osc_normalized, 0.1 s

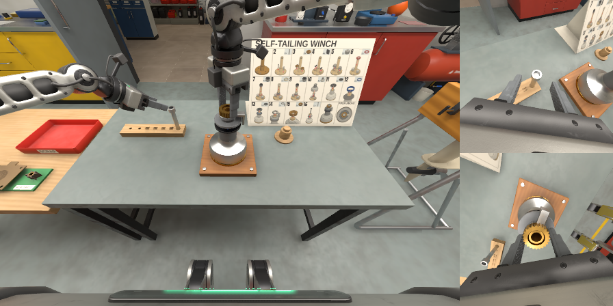R 499 6 215, 0 0 -100, -84 -54 0, 49. L 599 254 166, 57 -48 -67, -65 -76 0, 58. Base. Head 0 50. Camera 117 0 470, 64 0 -77, 0 -100 0

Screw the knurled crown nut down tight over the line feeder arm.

[0.003, 0.000, 0.000, -0.004, -0.003, -0.320, 0.28, 0.000, 0.000, 0.000, 0.000, 0.000, 0.000, -0.06, 0.000, 0.000, 0.000, 0.000, 0.000]
